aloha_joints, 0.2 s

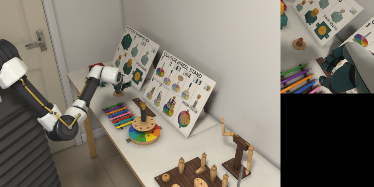R joints 4 29 110 37 -64 7, 492 -303 968, 14 20 -97, 98 11 17, 14, tips 15 32 124, 23 61 125, 6 61 125, -10 40 66, -21 39 60. Torso joints 451. Base. Camera -479 -1055 1746, 70 45 -55, 52 -86 -5
[0.073, 0.506, 1.922, 0.650, -1.123, 0.116, 0.14, 0.015, 0.032, 0.124, 0.023, 0.061, 0.125, 0.006, 0.061, 0.125, -0.010, 0.040, 0.066, -0.021, 0.039, 0.060, 0.451, 0.000, 0.000, 0.000]

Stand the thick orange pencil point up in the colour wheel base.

[0.128, 0.445, 1.815, 0.773, -1.116, -0.144, 0.14, 0.015, 0.032, 0.124, 0.023, 0.062, 0.125, 0.006, 0.061, 0.125, -0.010, 0.041, 0.066, -0.021, 0.039, 0.060, 0.451, 0.000, 0.000, 0.000]
